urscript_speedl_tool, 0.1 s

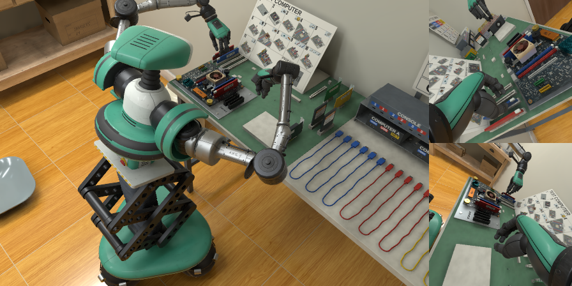R 173 969 1133, -3 100 5, -35 -6 94, 5, tips 15 37 125, 24 57 126, 6 57 126, -10 40 66, -22 39 59. L 14 1033 1512, 8 100 2, -64 4 77, 19, tips 15 -29 124, 24 -63 126, 6 -64 125, -10 -40 66, -21 -39 59. Base. Camera 1964, -1 74 67, 100 1 0

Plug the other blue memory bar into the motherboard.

speedl(in_tool([-0.090, -0.195, -0.061, 0.13, 0.04, 0.39]), a=5) # right
rq_move(240) # right
set_thumb([0.000, 0.000, 0.000]) # right
set_index([0.000, 0.000, 0.000]) # right
set_middle([0.000, 0.000, 0.000]) # right
set_ring([0.000, 0.000, 0.000]) # right
set_little([0.000, 0.000, 0.000]) # right
speedl(in_tool([0.001, 0.002, 0.041, 0.00, 0.00, 0.00]), a=5) # left
rq_move(226) # left
set_thumb([-0.010, 0.112, 0.038]) # left
set_index([0.010, -0.050, 0.020]) # left
set_middle([0.000, -0.033, 0.017]) # left
set_ring([0.000, 0.000, 0.030]) # left
set_little([0.006, -0.009, 0.004]) # left
set_base([0.000, 0.000, 0.00])
